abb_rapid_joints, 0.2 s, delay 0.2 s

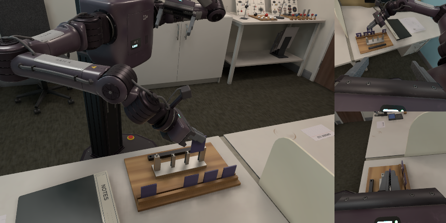R joints 91 85 -93 102 -40 24 -110, 561 -316 153, 53 60 -60, 75 -66 0, 3. L joints 91 44 -37 141 -74 19 -44, 300 -22 354, 19 -77 -61, -93 -34 13, 110. Torso joints 579. Base. Camera 722 -832 575, -39 74 -54, 87 49 6
T_ROB_R: MoveAbsJ [90.9,85.0,-92.6,102.4,-39.8,24.1,-110.3], vmax, fine, tool0;
T_ROB_R: g_MoveTo 3.0;
T_ROB_L: MoveAbsJ [91.2,44.2,-36.7,141.1,-74.2,18.9,-44.4], vmax, fine, tool0;
T_ROB_L: g_MoveTo 110.0;
Set_torso [579.2];
Set_base [0.0,0.0,0.0];

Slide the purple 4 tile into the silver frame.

T_ROB_R: MoveAbsJ [88.5,86.4,-93.0,108.7,-36.1,19.7,-107.9], vmax, fine, tool0;
T_ROB_R: g_MoveTo 0.0;
T_ROB_L: MoveAbsJ [91.2,44.1,-36.8,141.0,-74.2,18.9,-44.5], vmax, fine, tool0;
